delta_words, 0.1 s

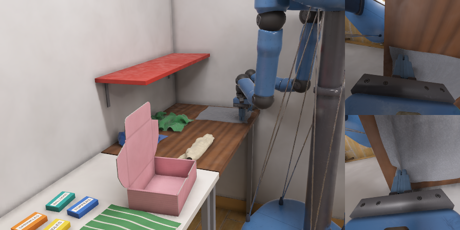R 465 628 1987, 1 100 3, -91 0 42, 2. L 374 618 1793, 0 100 0, -90 0 43, 3. Base. Camera 642, -1 31 95, 100 5 0

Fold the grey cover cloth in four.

R down 3 tipaway 0 open 2 L left 2 down 1 away 3 open 35 B500500500
